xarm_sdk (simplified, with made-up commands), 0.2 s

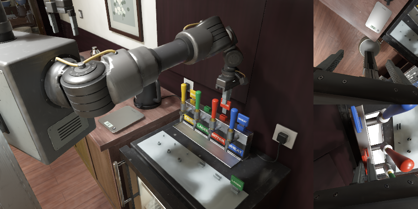R 656 -436 242, -1 0 -100, -92 39 1, 8. L 384 185 559, 0 0 -100, 0 -100 0, 110. Base. Camera -228 -616 766, 72 45 -53, 50 -86 -4
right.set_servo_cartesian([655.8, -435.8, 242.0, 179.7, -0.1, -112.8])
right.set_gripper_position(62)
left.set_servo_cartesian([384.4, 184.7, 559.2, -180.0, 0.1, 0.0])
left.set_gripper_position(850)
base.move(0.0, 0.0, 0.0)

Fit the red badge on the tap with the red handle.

right.set_servo_cartesian([655.1, -435.4, 238.2, 179.9, 0.0, -112.7])
right.set_gripper_position(47)
left.set_servo_cartesian([383.5, 185.3, 559.3, -180.0, 0.0, 0.0])
